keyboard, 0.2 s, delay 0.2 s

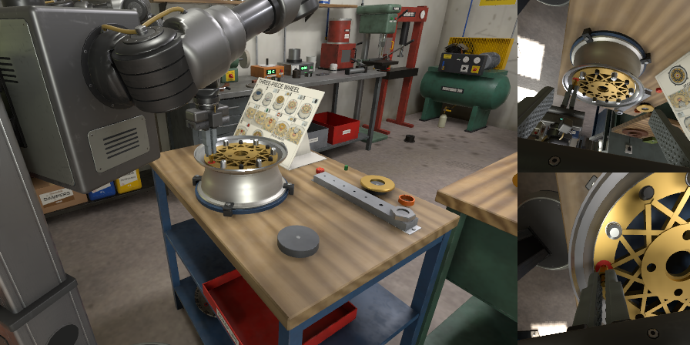R -140 319 825, 0 100 0, 73 0 68, 6. L -269 171 1072, 44 77 -46, 72 0 69, 110. Base. Camera 477, 0 43 90, 100 1 0

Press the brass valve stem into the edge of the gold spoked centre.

R> f1 x6
